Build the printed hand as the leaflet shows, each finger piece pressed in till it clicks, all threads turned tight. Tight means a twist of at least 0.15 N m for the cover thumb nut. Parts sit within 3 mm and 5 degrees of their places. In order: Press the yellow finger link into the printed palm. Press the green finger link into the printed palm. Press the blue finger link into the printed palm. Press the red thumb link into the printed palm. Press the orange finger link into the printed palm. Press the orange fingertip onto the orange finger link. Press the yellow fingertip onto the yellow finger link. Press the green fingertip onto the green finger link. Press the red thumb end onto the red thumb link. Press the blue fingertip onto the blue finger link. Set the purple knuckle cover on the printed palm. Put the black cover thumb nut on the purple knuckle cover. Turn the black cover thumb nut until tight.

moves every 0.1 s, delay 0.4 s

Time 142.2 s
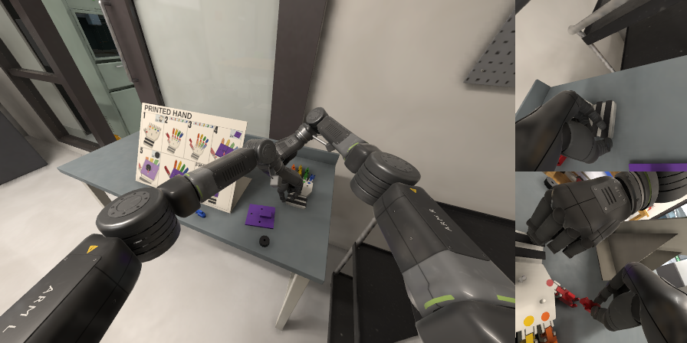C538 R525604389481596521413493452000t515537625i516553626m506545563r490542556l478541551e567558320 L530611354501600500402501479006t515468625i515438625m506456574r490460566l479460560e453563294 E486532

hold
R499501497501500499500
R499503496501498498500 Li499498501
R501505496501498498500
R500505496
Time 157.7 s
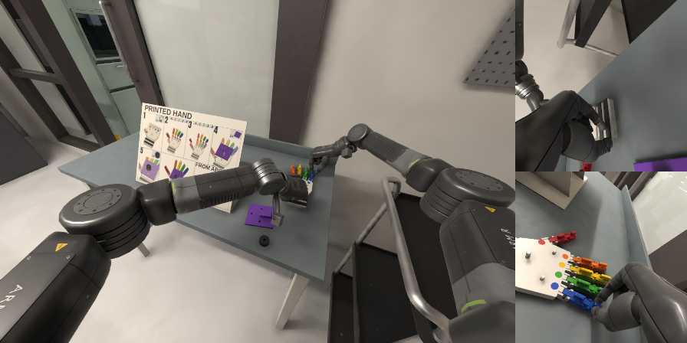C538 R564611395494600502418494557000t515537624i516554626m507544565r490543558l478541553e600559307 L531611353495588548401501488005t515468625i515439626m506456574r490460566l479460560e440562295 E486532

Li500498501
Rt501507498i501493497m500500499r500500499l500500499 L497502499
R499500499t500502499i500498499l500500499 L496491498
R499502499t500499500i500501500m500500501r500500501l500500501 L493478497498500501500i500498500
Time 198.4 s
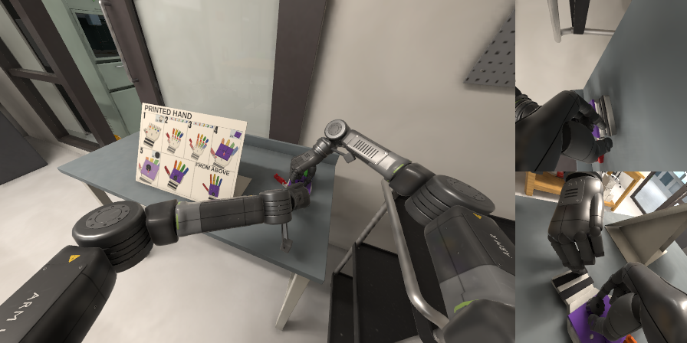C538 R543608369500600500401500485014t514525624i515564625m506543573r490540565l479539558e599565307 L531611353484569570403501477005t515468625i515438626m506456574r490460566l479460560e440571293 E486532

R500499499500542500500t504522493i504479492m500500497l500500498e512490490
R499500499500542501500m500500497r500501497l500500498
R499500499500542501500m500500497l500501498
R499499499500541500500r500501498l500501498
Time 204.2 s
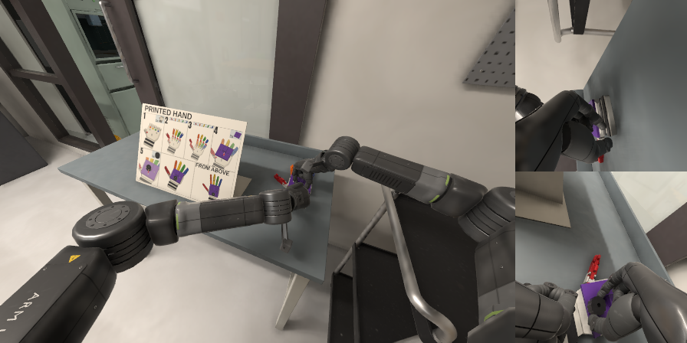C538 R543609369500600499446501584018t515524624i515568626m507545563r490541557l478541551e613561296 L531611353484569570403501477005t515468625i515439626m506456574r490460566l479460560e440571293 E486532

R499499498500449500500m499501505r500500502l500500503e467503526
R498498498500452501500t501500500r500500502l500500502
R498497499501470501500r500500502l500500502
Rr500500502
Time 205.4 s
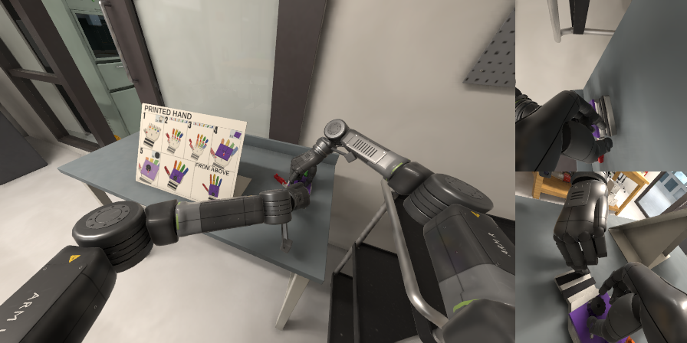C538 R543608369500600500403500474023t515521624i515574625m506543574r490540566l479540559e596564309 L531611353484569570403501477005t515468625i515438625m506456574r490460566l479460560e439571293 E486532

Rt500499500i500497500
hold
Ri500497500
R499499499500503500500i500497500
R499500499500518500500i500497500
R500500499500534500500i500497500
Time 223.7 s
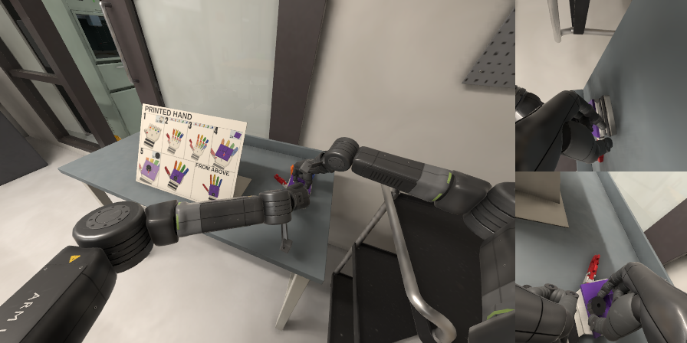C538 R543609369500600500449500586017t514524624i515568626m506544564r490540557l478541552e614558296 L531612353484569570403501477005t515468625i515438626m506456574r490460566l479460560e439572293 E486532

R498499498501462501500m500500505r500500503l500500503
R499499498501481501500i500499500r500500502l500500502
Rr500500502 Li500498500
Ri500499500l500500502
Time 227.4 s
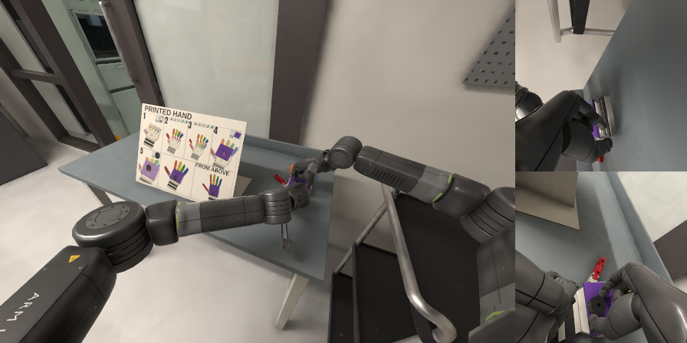C538 R543609369500600500436500577017t514524624i515569625m507544564r490541558l478540553e614560296 L531611353484569570403501477005t515468625i515438625m506456574r490460566l479460560e439571293 E486532

R498499498501461501500i500499500m500500503r500500502
R499499499500480500500r500500502l500500501
R500499499l500500501
Ri500499500r500501501l500500501
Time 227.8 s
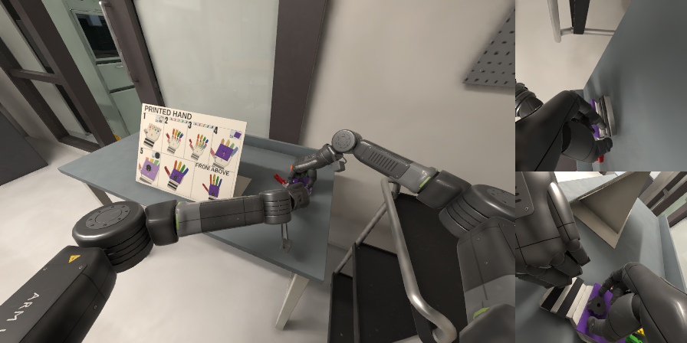C538 R543609369500600499403501524024t515520624i515574625m506543571r491539562l479538556e607563301 L531611353484569570403501477005t515468625i515438625m506456574r490460566l479460560e439571293 E486532

Rr500501501l500500501
Rt500505500i500496500l500501501 L498504499
R500499500i500496500 L498507499
Rt500505500i500496500 L498508499
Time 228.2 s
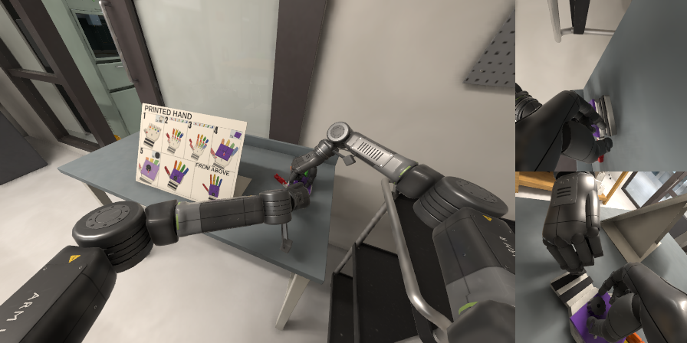C538 R543609369500600499401500489024t515520624i515574625m506543574r491539565l479538558e600564307 L531611353484569570403501477005t515468625i515438625m506456574r490460566l479460560e440571293 E486532

Rt500504500i500496500 L498508499
Rt500504500i500496500
Rt500499500i500496500 Li500499501
Rt500505499i500495499
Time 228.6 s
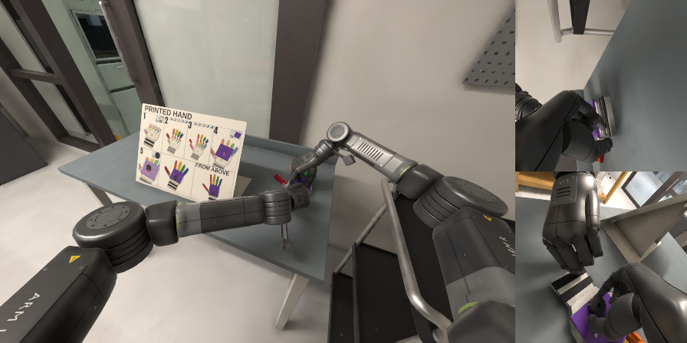C538 R543609369500600500401500489018t515524624i515570625m507543574r491540566l479539559e600564307 L531612353484569571403501477005t515468625i515439625m506456574r490460566l479460560e440572293 E486532

Rt501517496i502485496m500500498r499500498l500500498
R500499500500509500500t502527491i503477491m500500497r500500497
R500500500500525500500t502529489i504474490m500500497r500500497l501500497
R500500499501536500500t503530489i505474490m500500497r500500497 Li500498500
R500500499501541500500m500500497r500500497l501501498e527491479
R500500499500541500500t504528490m500500497r500500497l500500498
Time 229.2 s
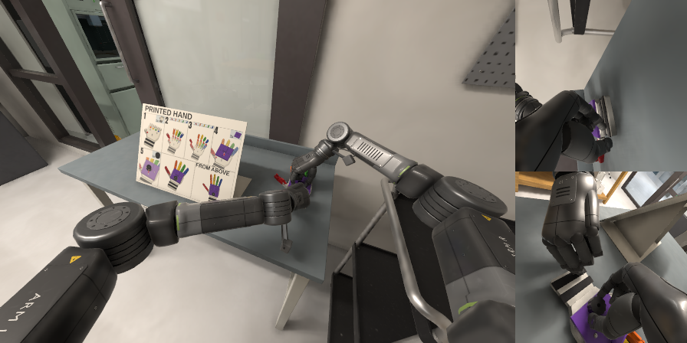C538 R543609369500600499400500491014t515526625i515566625m507543573r490540565l479539558e600564307 L531612353484569571403502477005t515468625i515439626m506456574r490460566l479460560e440572293 E486532

R499500498500541500500i499474489m500500497r500500497l500500498
R499499499500532500500t510528490i497474489m500500497l500500498 Li500498501
R499499499500516501500t513528490m500500497r500501498l500501498
R499499500500505500500 Li500498501
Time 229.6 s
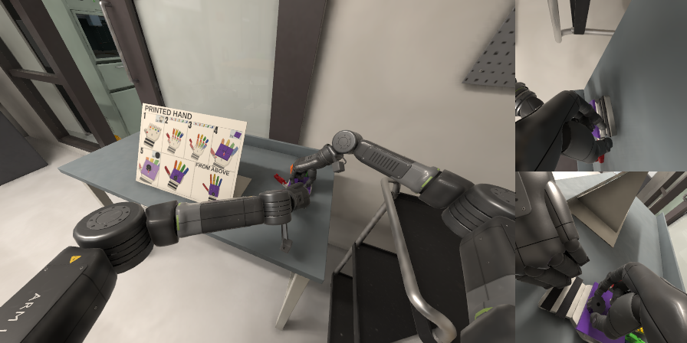C538 R543609370500600500409500542011t512528624i522565625m507543569r490540561l479540555e609562300 L531611353484569571403502477005t515468625i515439625m506456574r490460566l479460560e440572293 E486532

Rt513528489m500501498r500501498l500501498
hold
hold
Rt509529489m500501499r499502499l500501499 Li500497501
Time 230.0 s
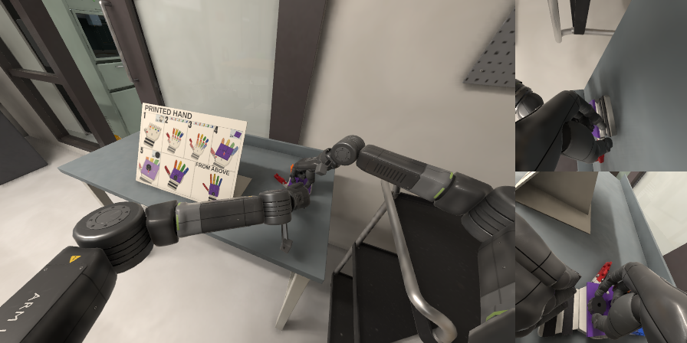C538 R543609369499600500430499571011t511528624i520565625m507543565r491540558l479540553e614560296 L531611353484569571403502477005t515468625i515439625m506456574r490460566l479460560e440572293 E486532

hold
hold
Li500496501
hold
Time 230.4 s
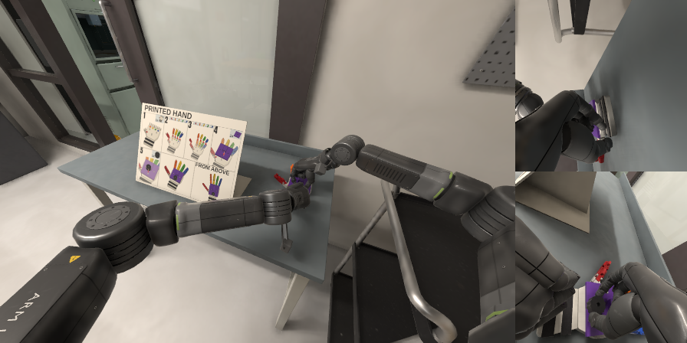C538 R543609369500600500430500572013t515528624i519565625m507544564r491541556l478541551e614560296 L531611353484569571403502477005t515468625i515439625m506456574r490460566l479460560e439572293 E486532

R499500498500508500500
R499500498500515500500
R498499498500513500500 Li500495501
Rt509529489i501474490
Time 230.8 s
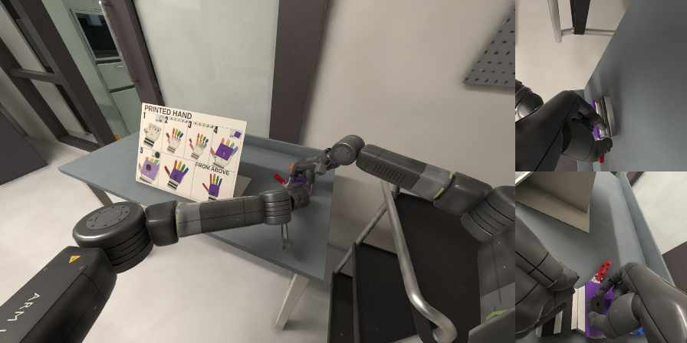C538 R543609369500600500430500572013t516527624i519565625m507545563r490543556l478542551e614560296 L531611353484569571403502477005t515468625i515439625m506456574r490460566l479460560e439572293 E486532

hold
Li500495501
hold
R498500498499501500500t503529489 Li500494501
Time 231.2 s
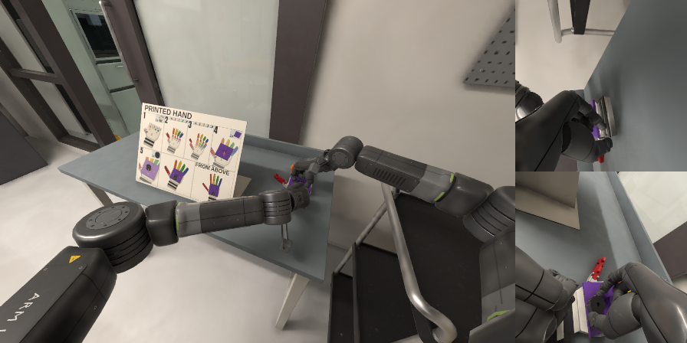C538 R544609369500600501442499582013t516527624i519566625m507545563r490543556l478542551e614559295 L531611353484569571403502477005t515468625i515439625m506456574r490460566l479460560e439572293 E486532

R498500498499508500500
R498500498500515500500 L498508499
R498500499500512500500 Li500494501
hold
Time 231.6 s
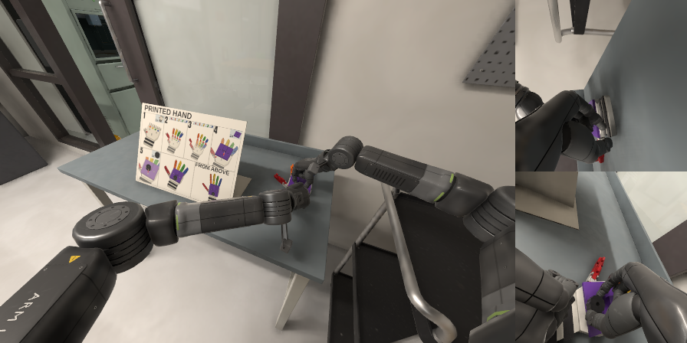C538 R544609369500600501442500582013t521528624i517566625m507545563r490543556l478542551e614559295 L531611353484569571403502477005t515468625i516439625m506456574r490460566l479460560e439572293 E486532

hold
hold
R498500498499515500500 Li500495502
R498500498499528500500
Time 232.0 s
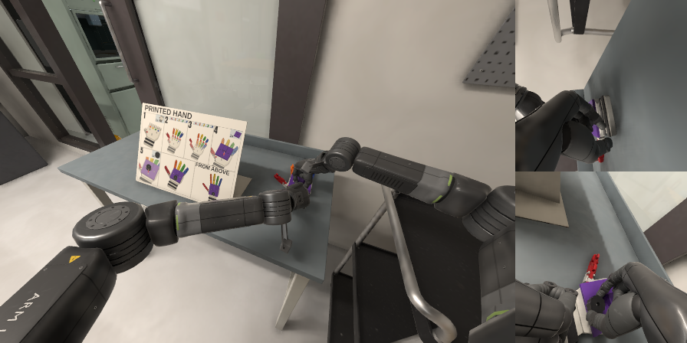C538 R544609369500600501455500589013t520528624i517566625m507545563r490543556l478542551e614559296 L531611353484569571403502477005t515468625i515438625m506456574r490460566l479460560e439572293 E486532

R498500499500522500500t503528489 Li500494502
R498500499500509500500 Li500494502
hold
hold
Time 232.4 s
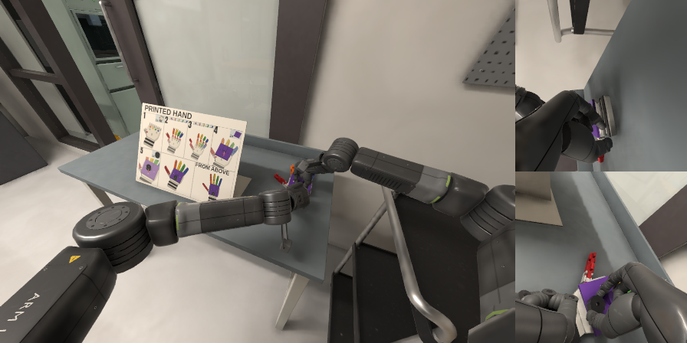C538 R544609369500600500468500595013t519528624i517566625m507545563r490543556l478542551e613559296 L531611353484569571403502477005t515468625i515439625m506456574r490460566l479460560e439572293 E486532

Rt503521493i501479493
R498500499500497500500t501507498i500493498
R498499499499482499500t500499500i501500500e505496495
R499499500499466499500i501501500
R499499500500459500500t500498500i501501500
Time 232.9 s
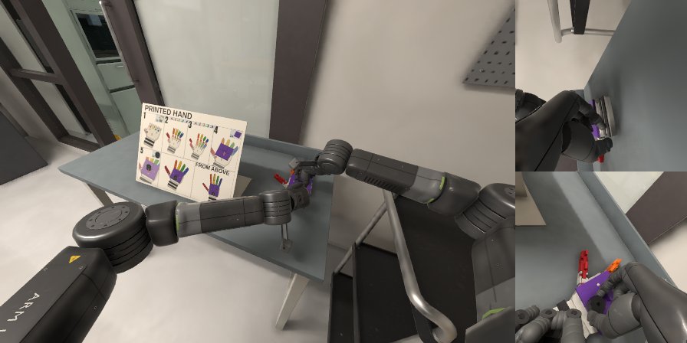C538 R544609369500600500481500598013t518528624i517566625m507545563r490543556l478542551e612560298 L531611353484569571403502477005t515468625i515439625m506456574r490460566l479460560e440572293 E486532

R500499500500459501500t500498500i501502500
R500499501500458500500t499493500i500505500m500499502r500499501l500499501 Li500494502
R499500501500457500500t498494500i499505500m500499505r500497503
R498500500500456500500t498496500i498502500m500498507r500498506l500499504
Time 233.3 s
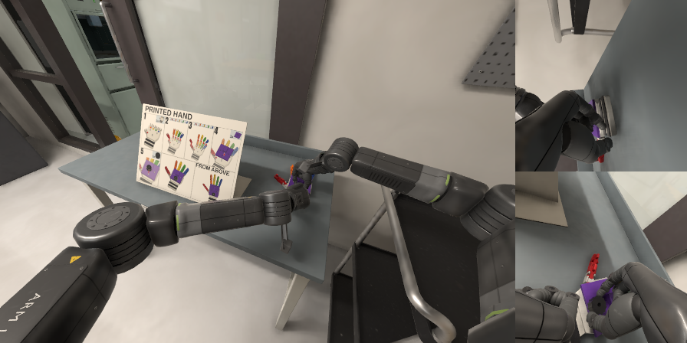C538 R543609369501600500451501587016t518526624i517568626m507545563r490543556l478542551e613559297 L531612353484569571403502477005t515468625i515439625m506456574r490460566l479460560e440572294 E486532

R499500499500454500500t498499500i498500500m500499507l501497505 Li500493501
R499499499500452500500m500500506r500500503l501498506e470503523
R499499499500467501500r500500502
Rt499501500r500500502l500501503 Li500494501
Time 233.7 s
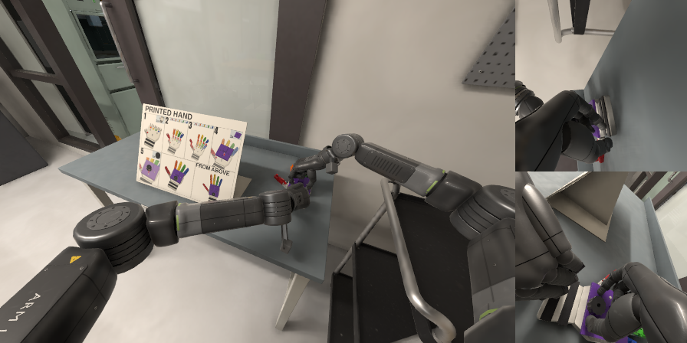C538 R543609369500600500410500543024t517520624i517573626m507544567r490540558l478541552e611561298 L531612353484569571403502477005t515468625i515439626m506456574r490460566l479460560e440572294 E486532

Rr500500502l501500502
Rr500500502
Rr500500502
hold
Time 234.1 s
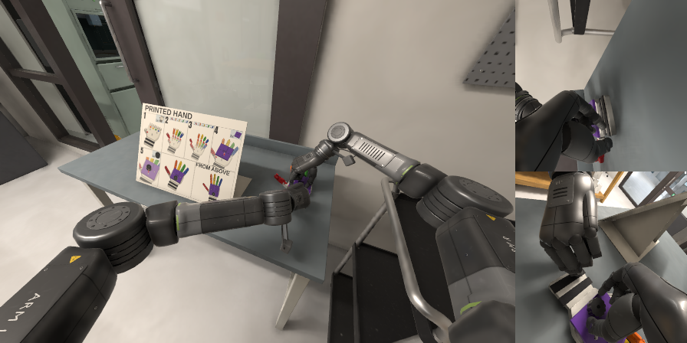C538 R543609369499600500400499490024t516520624i515573626m507544574r490540563l478539558e601563306 L531611353484569571403502477006t515468625i515438626m506456574r490460566l479460560e440572293 E486532

Rt500505500i500494500r500500501
R500499501500499500500
R501499502t500505500i500494500 Li500495501
R500499501501500500500t500499500i500494500
Rt499500500i500498500
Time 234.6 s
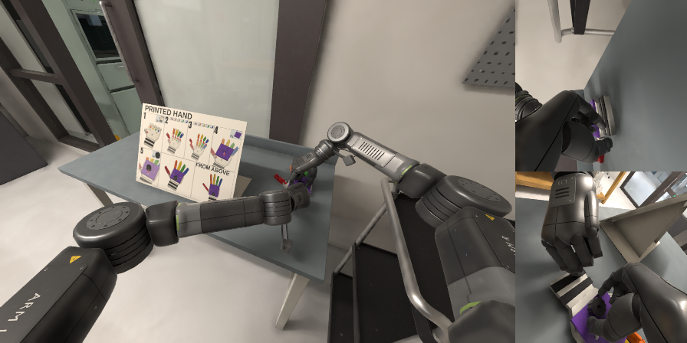C538 R543609369500600500400500490023t515521624i515573626m507544574r490540566l479539560e601563307 L531611353484569571403502477006t515468625i515438626m506456574r490460566l479460560e440572293 E486532

R500500500500500499500t500510498i501490497m500500499r500500499l500501499 Li500496501
Rt501521494i503480493m500500497r500500497l500500498
R500499500500500500500t503528490i505472488l501500497
R500499499500510500500m500500497r500500497l501500497 Li500497501
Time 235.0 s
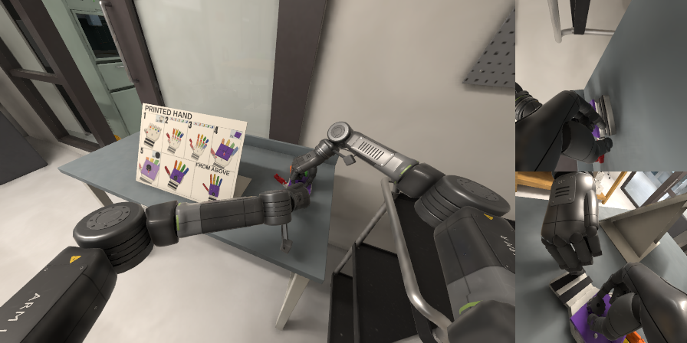C538 R543609370499600500401500490016t515524625i515566626m507544574r490540566l479539560e600563307 L531611353484569571403502477006t515468625i515437626m506456574r490460566l479460560e440572293 E486532

R500500499500528500500t502527491i505472489m500500497r500500497
R500500499500534500500m500500497r500500497l500500498 Li501498501
R500500499500520501500t504528490m500500497r500500497l500500498
R499500499500506500500 Li501498500
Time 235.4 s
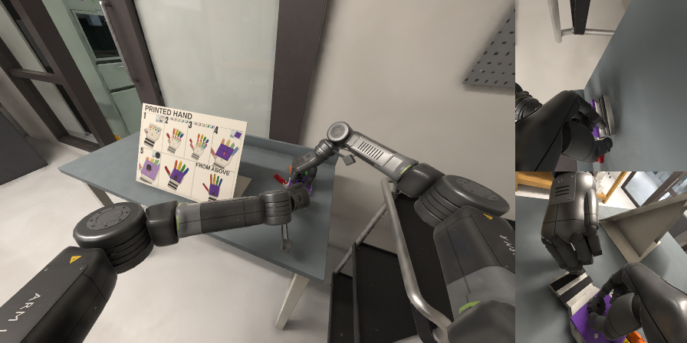C538 R543609370500600500400500491013t515527624i515565625m507544571r490540563l479539557e600563307 L531611353484569571403502477006t515468625i515437626m506456574r490460566l479460560e440572293 E486532

Rt509528491m500500497r500501497l500501498 Li501498500
Li501499500
R499500500500504500500t510528490m500500497l500501498
R499500500500512500500e507495494
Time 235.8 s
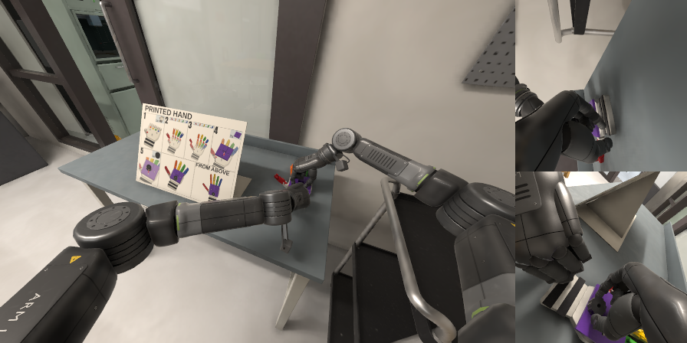C538 R543609370499600500403499525012t511527624i519564625m507544567r490540560l479539554e608563301 L531611353484569571403502477006t515468625i515437626m506456574r490460566l479460560e440572294 E486532

R499500499500515500500t510529490m500501498r500501499l500501499
R499500499500509500500 Li501500501
hold
Rt512529490r499501499l500501499
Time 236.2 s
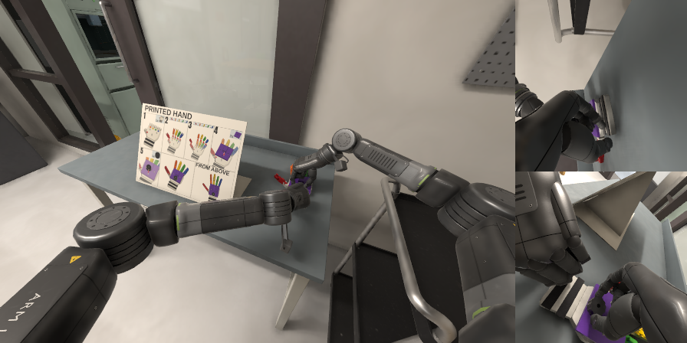C538 R543609370500600500405500530013t512526624i519564625m507544564r490541557l479540552e608563301 L531612353484569571403502477006t515468625i515437625m506456574r490460566l479460560e440572293 E486532

Li501500500
R499500499500507500500
R500500499500521500500
R499500499500526500500
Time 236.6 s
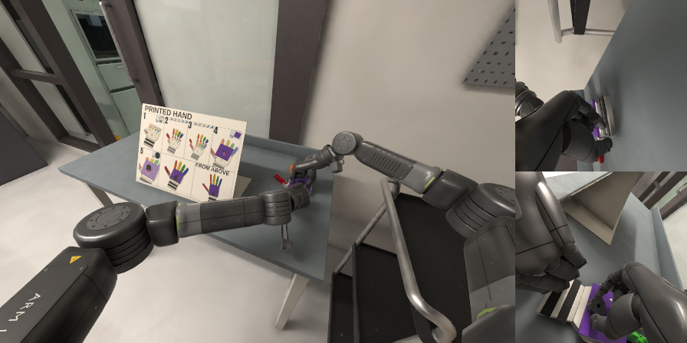C538 R543609370500600500409500540013t512526624i519564625m507545563r490541557l478541551e610561299 L531612353484569571403502477006t515468625i515438626m506456574r490460566l479460560e440572293 E486532

R499500499500516500500t512529489i501474489r500501500
hold
hold
Rt514530489i503475490
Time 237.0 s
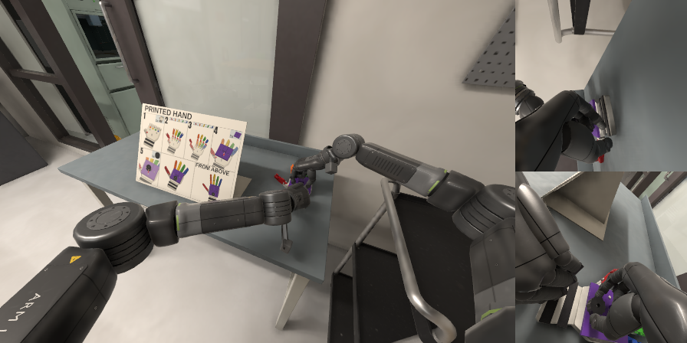C538 R543609370500600500417500556013t513526624i519564625m507545563r490542556l478542551e612560298 L531612353484569571403502477005t515468625i515438625m506456574r490460566l479460560e440572293 E486532

hold
R499500500500508500500
R499500500500522500500
R499500500500526500500 Li501500501
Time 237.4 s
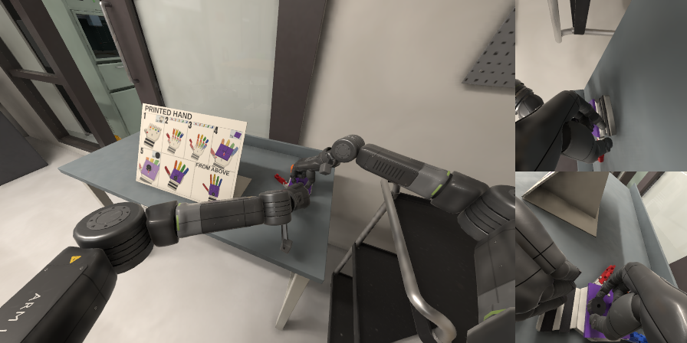C538 R543609370500600500422500563014t513526624i517564625m507545563r490543556l478542551e613560297 L531612353484569571403502477005t515468625i515438625m506456574r490460566l479460560e440572293 E486532

R499499500501516500500
R499499500501506500500
Li501500500
Li501499500
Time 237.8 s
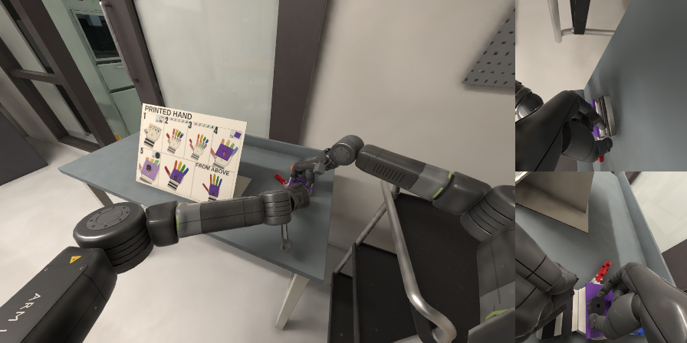C538 R543609370500600500435500576014t514526624i516564625m507545563r490543556l478542551e613559296 L531612353484569571403502477005t515468625i515438625m506456574r490460566l479460560e440572293 E486532

R499500500500505500500
R499500500500513500500
R499500500500516500500e498496502
hold
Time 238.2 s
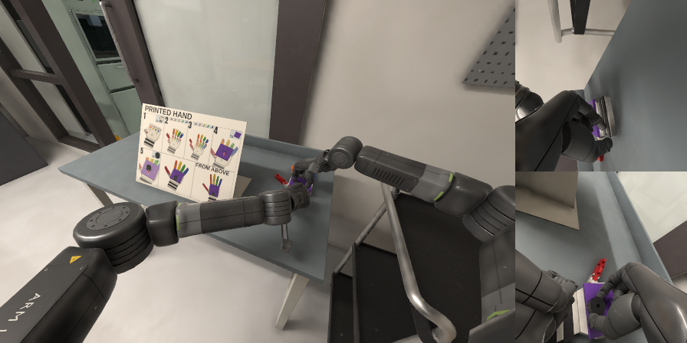C538 R543609370500600500442500581014t515526624i516564625m507545563r490543556l478542551e614559296 L531611353484569571403502477005t515468625i515439626m506456574r490460566l479460560e439572293 E486532

R499500501500504500500t514530488
Li501498500
hold
R499500501500505500500
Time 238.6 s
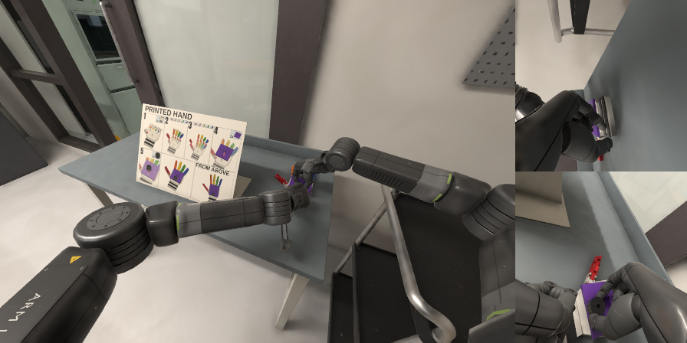C538 R543609370500600500455500589014t514526624i517564625m507545563r490543556l478542551e614559296 L531612354484569571403502477005t515468625i515439625m506456574r490460566l479460560e440572294 E486532

R499500501500514500500
R499500501500517499500
hold
hold
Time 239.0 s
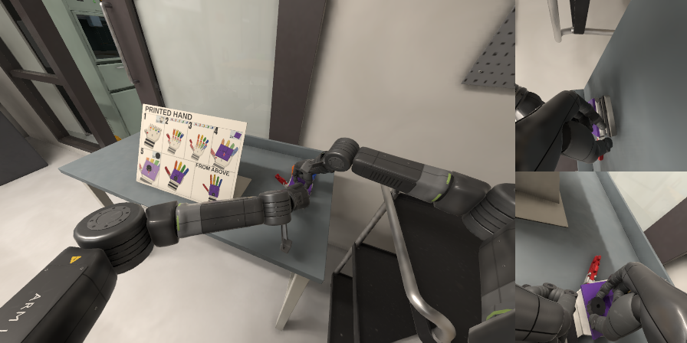C538 R543609370500600500456500590014t514525624i517563625m507545563r490543556l478542551e613558296 L531612354484569571403502477005t515468625i515439625m506456574r490460566l479460560e440572294 E486532

Li501498501
hold
R500499501t511518496i501487496
R500499501500502500500t501502500i500499500
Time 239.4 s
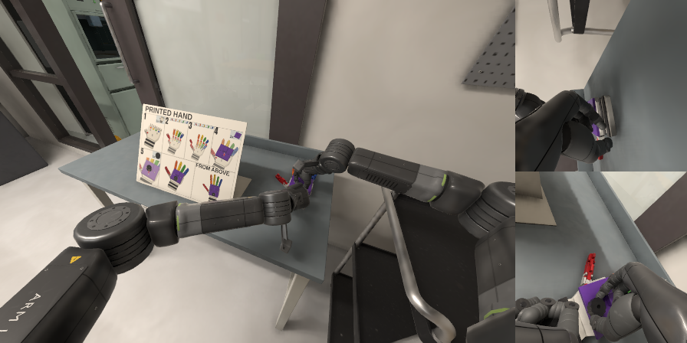C538 R543609370500600500470500595014t512525624i517563625m507545563r490543556l478542551e612558298 L531612354484569571403502477005t515468625i515439625m506456574r490460566l479460560e440572294 E486532

Rt500499500i500501500 Li501498501
Rt501499500i500502500
Rt502499500i500502500
Rt501498500i500503500
Rt503497500i499506500m500499504r500499502l500499501
R499499499t504498500i498507500m500498507r500498506l501498505 Li501497502
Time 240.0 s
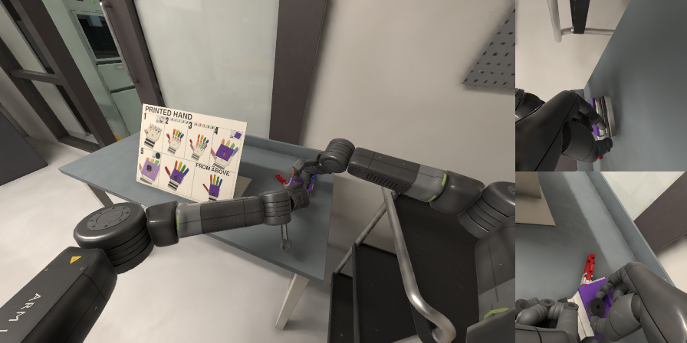C538 R543609370500600500470500596017t510523624i517564625m507545563r490543556l478542551e612558298 L531612354484569571403502477005t515468625i515439625m506456574r490460566l479460560e440572293 E486532

Rt503500500i497507500m500498507r500499505l500498504
Rt502502500i499503500m499500506r500499503l501498504 Li501497501
R500499500i499500500m499501505r500500502l501498503 L498508499
R500498500i500498500r500500502l501499503 L498507499
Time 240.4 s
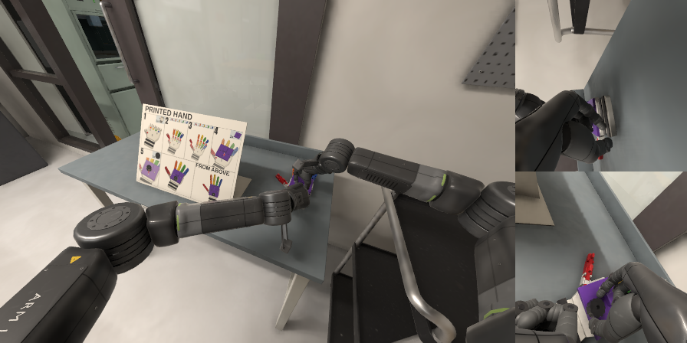C538 R543609370500600500471500596022t512520624i517569625m507544565r490542557l478541551e612558298 L531612354484569571403502477005t515468625i515439625m506456574r490460566l479460560e440572293 E486532

R499496500r500500502 L498505499i501496501
R499494499i500499500r500500502 L498502499
R500489499r500500502l500500501 L498496499
R502482500500499500500t500501500r500500502 L498487498497500500500
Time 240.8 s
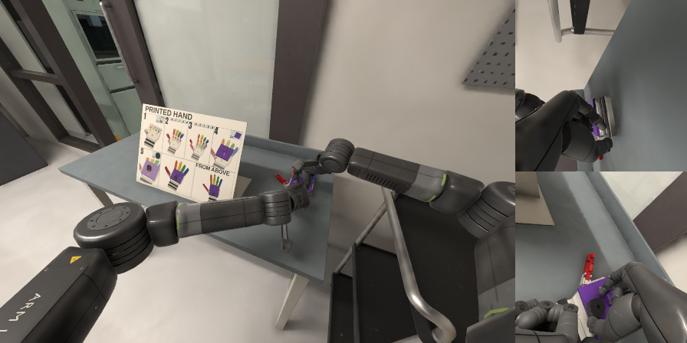C538 R544609370500600500471500596022t515521624i515573625m506543573r490541562l479538557e612558298 L531612354484569571403502477005t515468625i515439626m506456574r490460566l479460560e440572293 E486532

R509476501500496500500l500501501 L496480498495500499500i500498500
R521474502500491500500r500499501 L494479497492500498500i499502499
R532475504500486500500 L493482497489500498500
R537479506500482500500 L493485497488500498500i499502499
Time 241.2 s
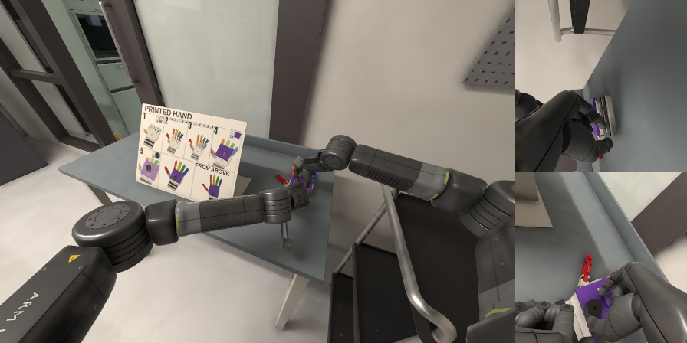C538 R544606370500600500471500596022t515521624i515572625m506544574r490541565l479538559e612558297 L530611353484570570403501477006t515468625i516436627m506456574r490460566l479460560e439571293 E486532

R539480507500481500500 L493486498488500497500
R538482507501482500500 L492488498488500497500e497488501
R534483506501484500500 L492489498488500497500e497482501
R527486504500489500500 L493488497488500497500e498483501
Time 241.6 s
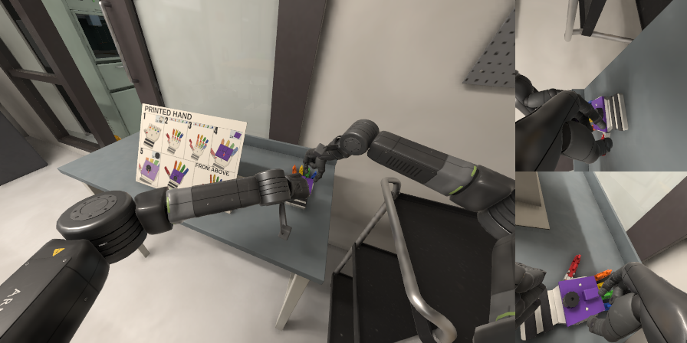C538 R554596371500600499457501590021t515522624i515572625m506544574r490540566l478539559e616555293 L528603352486579560403500477006t515468625i516437626m506456574r490460566l479460560e438566294 E486532

R517490502500494499500 L493488497488500497500e498488500
R507495500500497499500 L492489497488500497500e499488500
R501498499 L492489497488500497500e500488500
R499500499500500500500 L492490497488500497500e501491500
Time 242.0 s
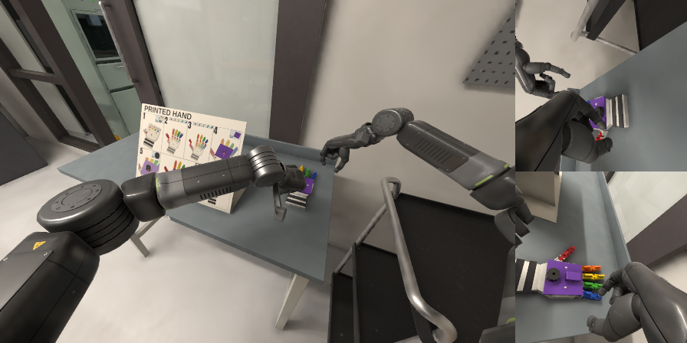C538 R569588375499600500436500577021t515522624i515572625m506544574r490540566l478539559e619554289 L526599351489588545403500477005t515468625i515438625m506456574r490460566l479460560e435559294 E486532

L493490497487500497500e503492500
L493489498488500497500e503492500
Re500497500 L492488497488500497500e503493500
R499498498 L491488497488500497500e503492500
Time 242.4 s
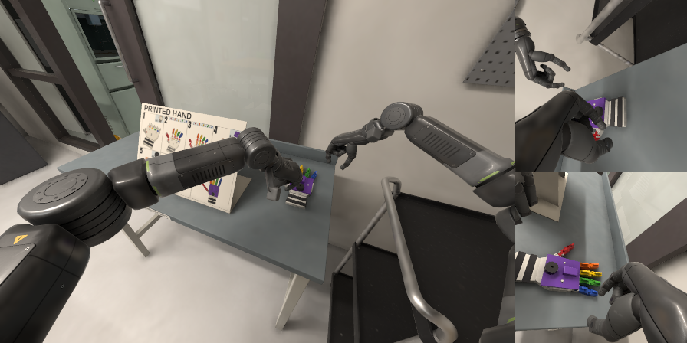C538 R573587375500600500433500574021t515522624i515572625m506544574r490540566l478539559e619554289 L523594349493595529403500477005t515468625i515438625m506456574r490460566l479460560e434553294 E486532

L491487497489500497500e503492500
L492489496492500498500
L494492497495500499500
hold
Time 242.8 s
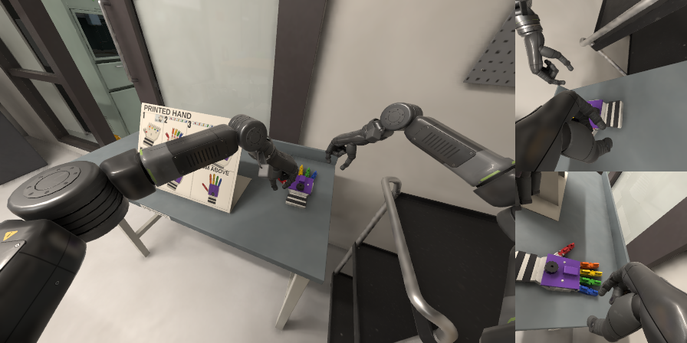C538 R573587375500600500433500574021t515522624i515572625m506544574r490540566l478539559e619553288 L520590348498599511403500477005t515468625i515438625m506456574r490460566l479460560e434550294 E486532

L499498499499500500500
hold
hold
hold
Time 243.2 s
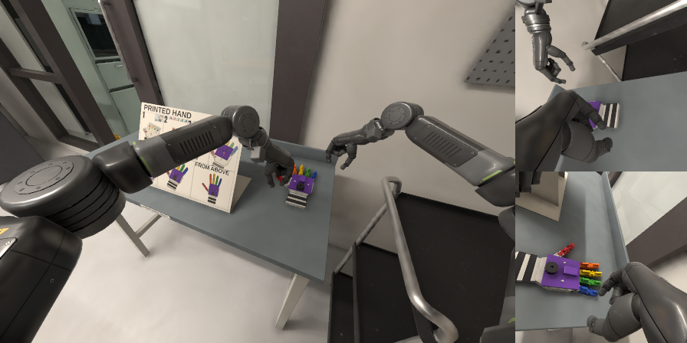C538 R573587375500600500433500574021t515522624i515572625m506544574r490540566l478539559e620553288 L517586346500600501403500477005t515468625i515438625m506456574r490460566l479460560e434548293 E486532

hold
hold
hold
hold
